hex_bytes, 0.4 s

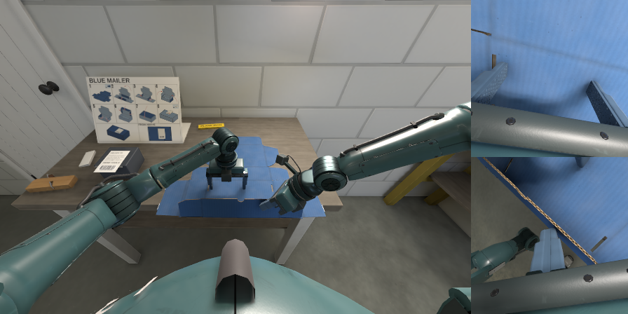R 87 445 265, -56 82 11, 57 28 77, 0. L -29 495 379, 0 100 0, 100 0 0, 110. Base. Head 0 43. Camera 1350, 0 68 73, 100 0 0

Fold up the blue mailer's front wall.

8EA9338D391B6038BDFEF800800800800800800000800800800800800
